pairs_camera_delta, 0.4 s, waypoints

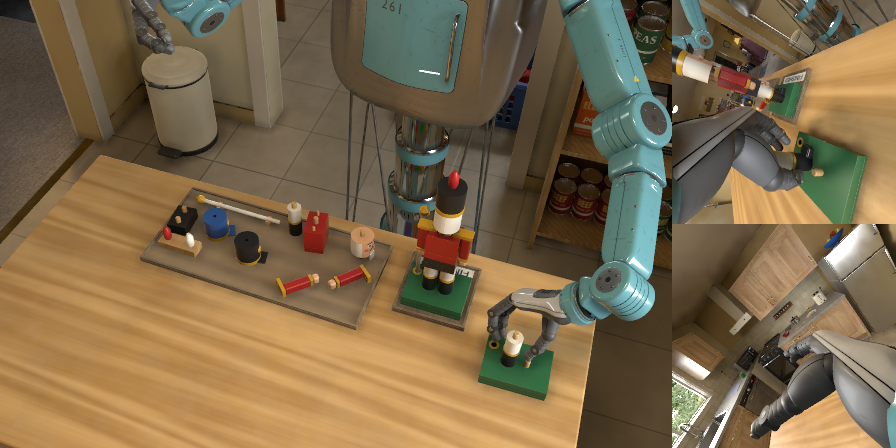R -193 -283 987, 81 49 -32, -58 66 -47, 96, tips 15 -12 123, 21 106 124, 4 106 125. L 298 196 1198, -25 81 52, 71 52 -48, 42, tips 15 -18 124, 21 -75 125, 4 -75 125. Base. Camera 1972, -1 -68 -73

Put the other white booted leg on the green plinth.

R: position x=+0 y=+0 z=+0 | L: position x=+16 y=-68 z=+14 rotation rx=+2.7 ry=-3.2 rz=-7.3 grip=+1 thumb thumb_x=+0 thumb_y=+1 thumb_z=+0 index index_x=+0 index_y=-1 index_z=+0 middle middle_x=+0 middle_y=-1 middle_z=+0 | base forward=+0 left=+0 turn_left=+0.0
